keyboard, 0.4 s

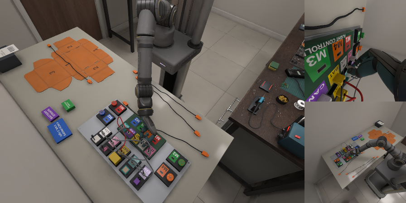R -7 644 241, -47 64 -61, 79 0 -62, 2, tips 17 29 105, 13 49 106, 6 38 53. Base. Camera 696, 4 82 58, 100 -5 0

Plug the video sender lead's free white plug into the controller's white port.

> d2 w2 i6 q4 j2 x2
